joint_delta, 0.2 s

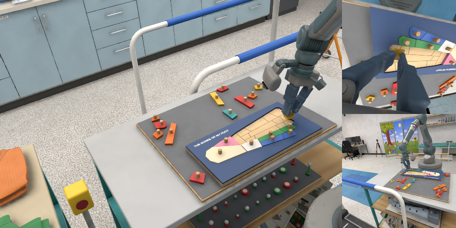R joints 27 16 120 17 49 -29, 431 -145 870, 4 22 -97, 18 96 23, 11. Torso joints 54. Base. Camera -133 571 1508, 73 -36 -58, -51 -85 -11

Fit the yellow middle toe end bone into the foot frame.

R498504502499494497498 B500500500
